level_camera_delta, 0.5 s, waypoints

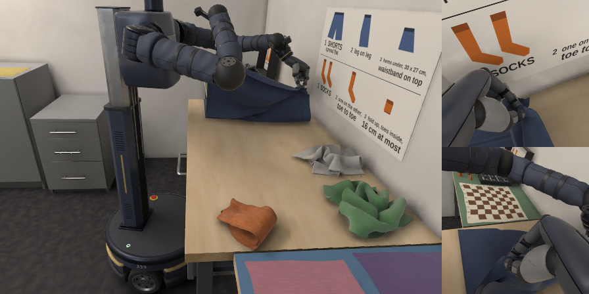R 5 210 1266, -18 94 28, 57 -13 81, 0, tips 16 36 124, 17 50 125, 7 45 63, -10 43 56, -22 42 51. L 363 317 1265, 4 90 -43, -100 0 -9, 0, tips 16 -41 124, 17 -56 125, 6 -45 62, -10 -43 56, -22 -42 51. Base. Camera 624, 2 45 89, 100 -4 0

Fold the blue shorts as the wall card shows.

R493545546496511495500t503528487i506471484m500500501r500500500l501499501 L497526534486502499500t503471486i504525488m500500500r500500500l500500500 B500500500
